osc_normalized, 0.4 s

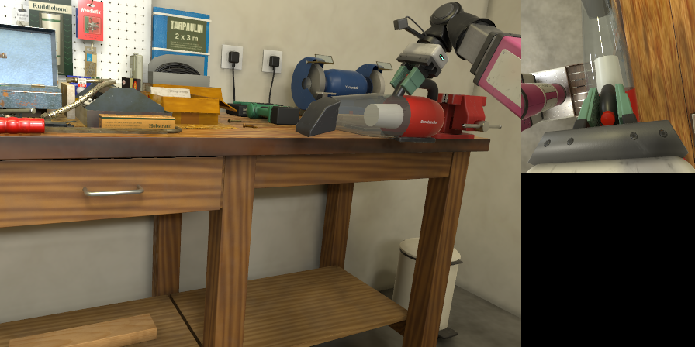R 487 -16 1035, 10 56 -82, 99 -3 10, 25. Camera -251 755 1016, 85 -48 -21, -47 -88 7

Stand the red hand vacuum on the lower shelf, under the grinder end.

[-0.150, -0.051, -0.553, -0.020, 0.109, 0.077, 1.00]
